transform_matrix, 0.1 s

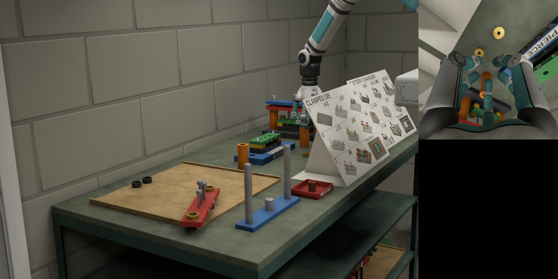R 609 -224 114, 0 0 -100, 97 -24 0, 39, tips 0 -29 147, 25 -8 147, 16 22 147, -15 21 146, -25 -8 146. Base. Camera -247 1588 544, 58 -78 -23, -81 -58 -4
matrix: 0.235 0.972 0.002 0.609 0.972 -0.235 0.004 -0.224 0.005 0.001 -1.000 0.114; gripper: 0.039; thumb: 0.000 -0.029 0.147; index: 0.025 -0.008 0.147; middle: 0.016 0.022 0.147; ring: -0.015 0.021 0.146; little: -0.025 -0.008 0.146
base: 0.000 0.000 0.000

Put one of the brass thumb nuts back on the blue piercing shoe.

matrix: 0.261 0.965 0.001 0.597 0.965 -0.261 0.004 -0.234 0.004 0.000 -1.000 0.102; gripper: 0.030; thumb: 0.000 -0.028 0.147; index: 0.026 -0.008 0.147; middle: 0.016 0.021 0.147; ring: -0.015 0.021 0.147; little: -0.026 -0.008 0.146
